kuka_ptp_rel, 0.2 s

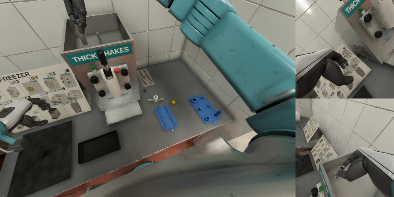R joints 102 8 -62 61 83 -76 26, 588 48 1181, -19 29 -94, 84 54 0, 3, tips 15 34 124, 16 59 125, 7 45 63. L joints 32 80 -40 140 25 -53 64, 449 278 968, 31 -5 -95, -94 16 -31, 36, tips 16 -21 124, 24 -72 125, 6 -72 125. Torso joints 301. Base. Camera 138 -25 1345, 53 -20 -82, -35 -94 0

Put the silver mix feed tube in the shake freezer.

R: PTP_REL {A1 -1.34, A2 -3.82, A3 -1.12, A4 -6.00, A5 -1.95, A6 2.64, A7 -1.02}
R: GRIP(0.0)
L: PTP_REL {A1 0.03, A2 -0.06, A3 -0.01, A4 -0.05, A5 0.03, A6 -0.02, A7 -0.06}
